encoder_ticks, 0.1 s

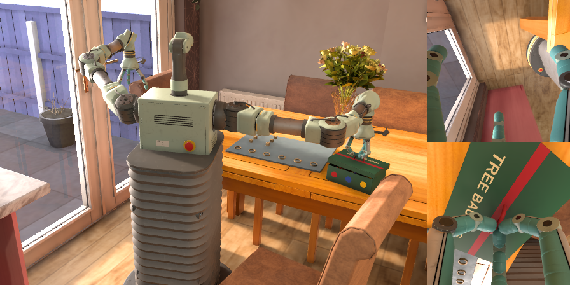R joints 94 108 -82 83 -137 127 -38, 192 -717 898, 0 0 -100, -85 52 0, 3, tips 0 -12 132, 7 5 131, -6 4 132. L joints 119 51 -101 76 -124 133 -113, 520 391 1043, 0 0 -100, 0 -100 0, 142, tips 0 82 147, 71 -41 147, -71 -41 147. Torso joints 258. Base. Camera -1516 -424 1619, 91 17 -38, 19 -98 1
3115,3278,1116,2997,484,3487,1612,3,0,-12,132,7,5,131,-6,4,132,3400,2627,896,2915,637,3562,757,142,0,82,147,71,-41,147,-71,-41,147,258,0,0,2048

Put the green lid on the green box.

3135,3287,1078,3026,494,3449,1643,0,0,-9,131,5,3,130,-3,1,129,3401,2627,896,2915,637,3562,757,142,0,82,147,71,-41,147,-71,-41,147,258,0,0,2048
